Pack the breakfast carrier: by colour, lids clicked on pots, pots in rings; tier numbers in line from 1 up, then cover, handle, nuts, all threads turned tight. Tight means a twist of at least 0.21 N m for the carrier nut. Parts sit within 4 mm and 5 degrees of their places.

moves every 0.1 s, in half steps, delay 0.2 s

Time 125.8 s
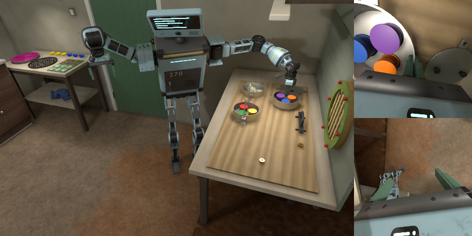C536 R388638552500600500401500487110e366603624 L686725627500600501540499591003e638648684

L481458492498510501500e495502514
L486472493498524501500
L483474492496536501500
L477470491497546503500
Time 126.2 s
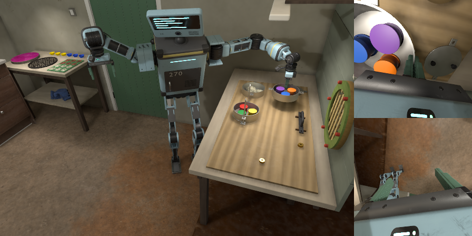C536 R388639552500600500401500487110e366603624 L682713625501600501545499589003e637648687

L470468489499552502500
L468468488498554501500e496500509
L465470486498552501500e496504509
L463472487499552502500e496504509
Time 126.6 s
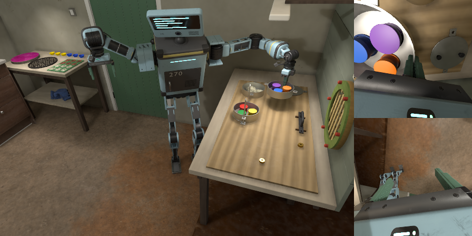C536 R388638552500600500401500487110e366603624 L677708623501600501574499567003e636647689

L461472485499554502500
L459474486499554502500
L457474486499552502500
L459474486499552502500
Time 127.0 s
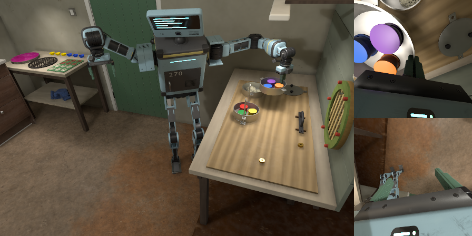C536 R388638552500600500401500487110e366603624 L669702620501600500595499531003e635647691

L459474486499554502500e500504500
L459474484499554502500e501506498
L459474484501552502500e503506495
L457474484501552504500
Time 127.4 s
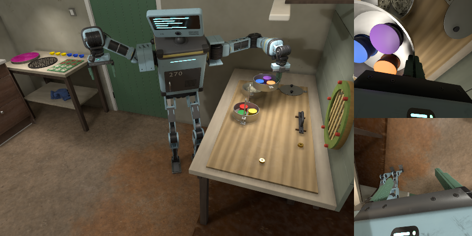C536 R388639552500600500401500487110e366603624 L660697617502600499600498490003e635647691

L457474486501554504500
L459474486501554502500
L459474486501552502500
L459476484502552501500
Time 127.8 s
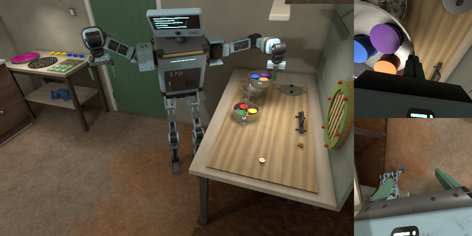C536 R388639552500600500401500487110e366603624 L651691614501600499587498451003e636647690

L457476484502554501500
L457476486502554501500e508508481
L459478486502552501500
L459480484502552501500
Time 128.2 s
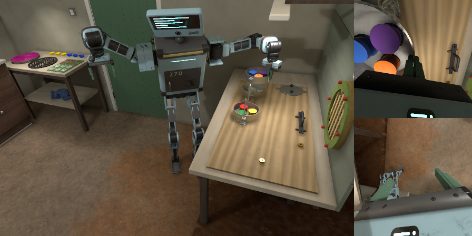C536 R388638552500600500401500487110e366603624 L642687610502600498560498420003e637648687

L457482484503554503500
L457482484502554501500
L457484486502554501500
L457486486502552501500
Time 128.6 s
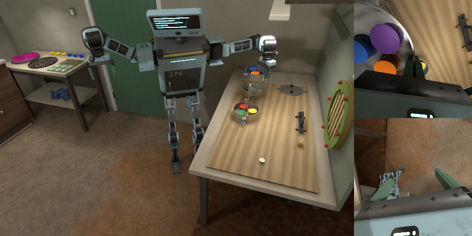C536 R388638552500600500401500487110e366603624 L632683607501600498523498403003e638647682

L455488485502552499500
L455490485504554499500
L457490484504554501500
L457490484504552501500
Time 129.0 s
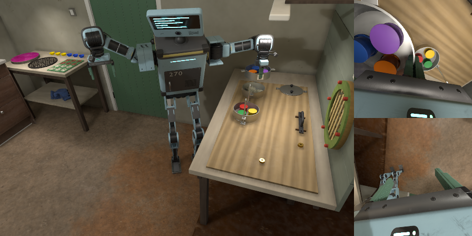C536 R388638552500600500401500487110e366603624 L623680604500600497482498402003e640647676

L455494485504552499500
L455496485503554497500
L454496483503554497500
L454496483504552499500
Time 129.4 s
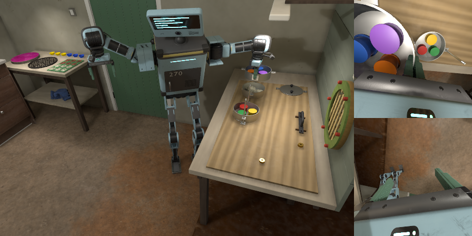C536 R388638552500600500401500487110e366603624 L613679600499600499444499417003e641647668

L454496483502552499500
L455496485501554498500
L455498485501554498500
L455500485501552498500
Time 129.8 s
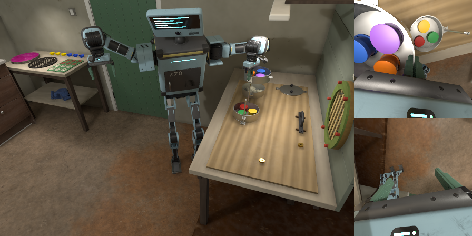C536 R388638552500600500401500487110e366603624 L603679596499600499415499447003e642647659

L456500482501552498500
Re500502500 L456502482501554498500e496494453
L459504484501554496500
L461506485501552496500
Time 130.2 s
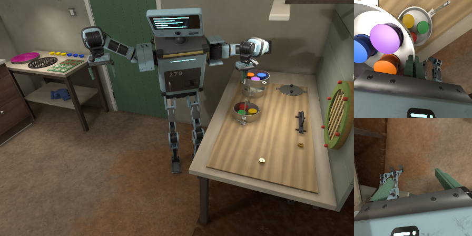C536 R388638552500600500401500487110e366603624 L593680593499600500401499485003e642647648

L463508487501548498500
L468508490499542498500
L478506493499532496500
L486502495499520496500
